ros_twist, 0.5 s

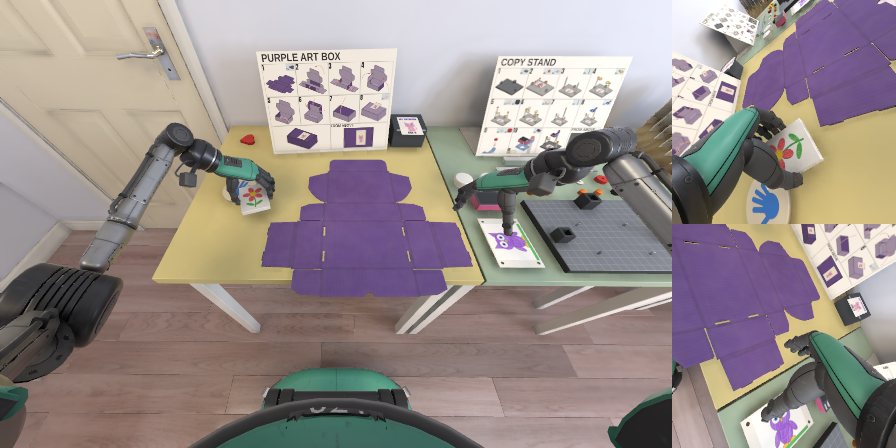R 469 -332 870, -17 -12 -98, 80 57 -21, 96, tips 15 -12 123, 21 106 124, 4 106 125, -13 107 122, -28 104 102. L 586 230 812, 3 -2 -100, -31 95 -2, 71, tips 15 -2 124, 21 -88 125, 4 -88 125, -13 -88 122, -28 -86 109. Base. Head 0 45. Camera 138 1 1278, 61 0 -80, 0 -100 0

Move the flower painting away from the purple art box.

right_twist: {linear: {x: 0.000, y: 0.000, z: 0.000}, angular: {x: 0.00, y: 0.00, z: 0.00}}
right_gripper: {position: 0.096}
right_thumb: {thumb_x: 0.000, thumb_y: 0.000, thumb_z: 0.000}
right_index: {index_x: 0.000, index_y: 0.000, index_z: 0.000}
right_middle: {middle_x: 0.000, middle_y: 0.000, middle_z: 0.000}
right_ring: {ring_x: 0.000, ring_y: 0.000, ring_z: 0.000}
right_little: {little_x: 0.000, little_y: 0.000, little_z: 0.000}
left_twist: {linear: {x: -0.144, y: 0.173, z: -0.023}, angular: {x: -0.02, y: -0.01, z: -0.10}}
left_gripper: {position: 0.057}
left_thumb: {thumb_x: 0.000, thumb_y: 0.000, thumb_z: 0.000}
left_index: {index_x: 0.000, index_y: 0.000, index_z: 0.000}
left_middle: {middle_x: 0.000, middle_y: 0.000, middle_z: 0.000}
left_ring: {ring_x: 0.000, ring_y: 0.000, ring_z: 0.000}
left_little: {little_x: 0.000, little_y: 0.000, little_z: 0.000}
cmd_vel: {linear: {x: 0.000, y: 0.000}, angular: {z: 0.000}}
head: {pan: 0.00, tilt: 0.00}
